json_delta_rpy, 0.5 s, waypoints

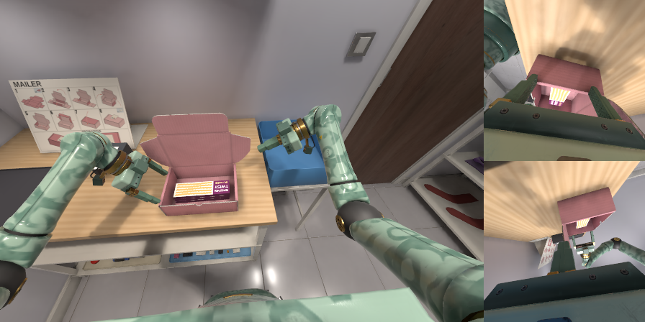R 533 -107 150, 0 85 -52, -100 1 2, 0. L 453 240 83, -1 -50 -86, 100 0 -1, 100. Base. Head -5 49. Camera 136 -7 543, 66 -5 -75, -8 -100 0

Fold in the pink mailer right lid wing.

{"right": {"position": {"x": 13.0, "y": 52.0, "z": 2.2}, "rotation": {"roll": 1.5, "pitch": -0.1, "yaw": 0.0}, "grip": 0.13}, "left": {"position": {"x": 0.4, "y": -2.1, "z": -11.0}, "rotation": {"roll": 0.0, "pitch": 0.0, "yaw": -0.1}}, "base": {"forward": 0.0, "left": 0.1, "turn_left": 0.0}}
